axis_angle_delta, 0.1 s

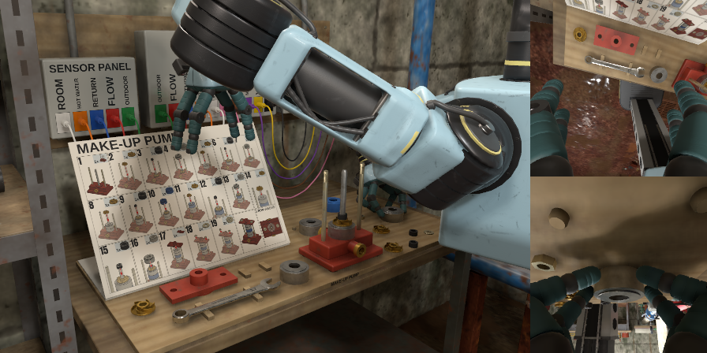R 406 -334 25, -51 20 -84, -36 -93 0, 30, tips 18 -23 109, 19 23 109, -19 37 131, -19 -37 131. L 454 232 308, 0 0 -100, 0 -100 0, 112, tips 19 66 131, 19 -66 131, -19 -66 131, -19 66 131. Base. Camera -110 757 464, 63 -73 -28, -76 -65 0

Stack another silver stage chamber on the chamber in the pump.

right position: 0.0 0.0 -0.2; rotation: 0.05 -0.98 -0.19 0.2; gripper: 2.9; thumb: 0.0 0.0 0.0; index: 0.0 0.0 0.0; middle: 0.0 0.0 0.0; ring: 0.0 0.0 0.0
left position: 0.0 0.0 0.0
base: 0.0 0.0 0.0
